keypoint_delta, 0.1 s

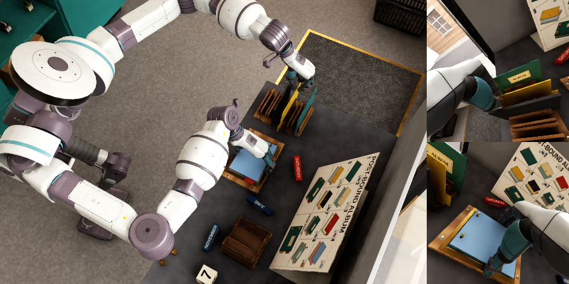R 123 1472 748, -2 100 1, 88 2 -48, 112, tips 21 -12 152, 30 121 154, 6 121 154. L 295 1387 1005, 0 100 0, -95 0 30, 0, tips 21 -47 153, 24 -70 155, 9 -54 93. Base. Camera 2372, -1 87 49, 100 1 0

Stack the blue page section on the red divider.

R500498500496500502504500498t500499500i500502500m500502500 L500500500t500499500i500503500m499500500 B500500500
